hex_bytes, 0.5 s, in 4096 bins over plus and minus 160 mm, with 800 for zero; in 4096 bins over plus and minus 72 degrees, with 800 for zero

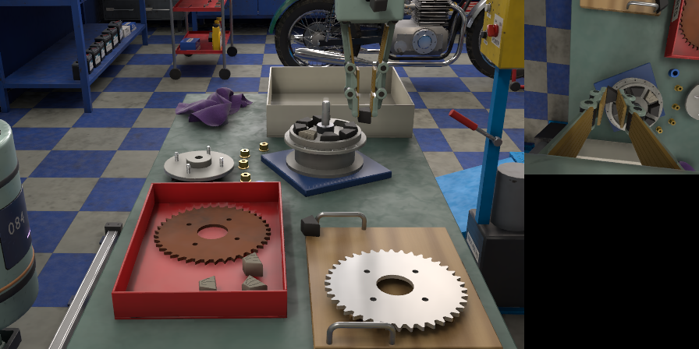R 193 400 1231, 1 100 -1, -100 1 6, 22. Camera 561, 0 41 91, 100 1 0

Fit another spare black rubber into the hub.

45C9608217FA7F9323EBD
